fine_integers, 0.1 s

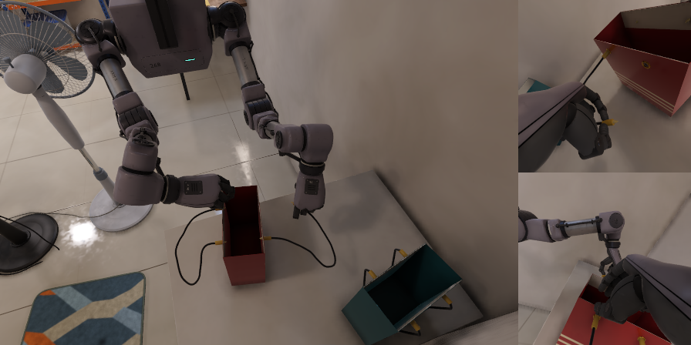R 630 60 1007, -16 36 -92, 17 93 33, 19, tips 15 30 124, 22 64 125, 5 64 126, -11 40 66, -27 38 60. L 674 271 919, -15 5 -99, -91 38 16, 0, tips 14 -37 107, 21 -54 110, 5 -45 63, -12 -43 56, -28 -40 51. Base. Camera 1053 64 1615, -60 15 -78, 26 97 -2
62954,6035,100655,-2055,-28993,-5280,1895,1492,3007,12409,2200,6426,12530,500,6379,12550,-1133,4036,6598,-2705,3766,5960,67352,27134,91907,16911,-25214,-1986,0,1411,-3659,10747,2144,-5355,10953,500,-4481,6272,-1179,-4313,5603,-2771,-4004,5121,0,0,0

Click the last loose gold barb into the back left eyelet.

62985,6041,100683,-2056,-28993,-5287,1920,1488,2918,12482,2210,6494,12476,500,6371,12553,-1152,4034,6609,-2707,3765,5969,67311,26756,93069,19125,-23495,-2147,0,1753,-4777,10224,2048,-4216,10171,500,-4483,6263,-1171,-4321,5605,-2750,-4012,5115,0,12,0
